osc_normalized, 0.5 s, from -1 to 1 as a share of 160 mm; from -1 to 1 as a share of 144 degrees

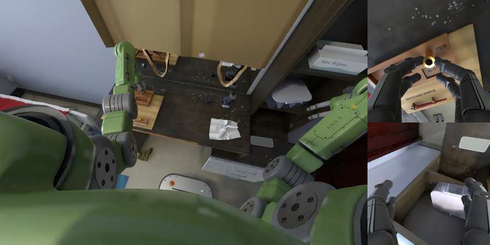R 512 -504 295, 39 -39 -84, -11 88 -46, 126, tips 18 -74 147, 18 74 147, -18 74 147, -18 -74 147. L 597 402 91, 0 0 -100, -43 -90 0, 13, tips 18 15 146, 18 -15 148, -18 -23 146, -18 23 146. Base. Camera 95 14 772, 44 10 -89, 22 -98 0

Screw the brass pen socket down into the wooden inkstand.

[0.000, 0.000, 0.000, 0.000, 0.000, 0.000, -1.00, 0.000, 0.000, 0.000, 0.000, 0.000, 0.000, 0.000, 0.000, 0.000, 0.000, 0.000, 0.000, 0.102, 0.059, -0.002, 0.002, -0.002, -0.423, 1.00, 0.000, 0.000, 0.000, 0.000, 0.000, 0.000, 0.000, 0.000, 0.000, 0.000, 0.000, 0.000, 0.000, 0.000, 0.000]
